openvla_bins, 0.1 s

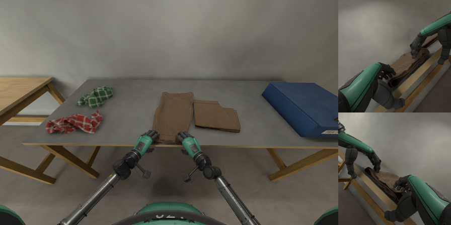R 62 174 630, -33 15 93, -32 -95 4, 70, tips 15 4 124, 21 89 125, 4 89 125, -13 89 122, -27 91 109. L -81 168 641, 33 15 93, -33 94 -4, 70, tips 15 -4 124, 21 -89 125, 4 -89 125, -13 -90 122, -28 -91 108. Base. Head 0 42. Camera 577, 0 -71 -71

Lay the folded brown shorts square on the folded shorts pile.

128 130 130 128 128 128 186 128 128 128 128 128 128 128 128 128 128 128 128 128 128 128 128 130 130 128 128 128 185 128 128 128 128 128 128 128 128 128 128 128 128 128 128 128 128 128 128 128 128
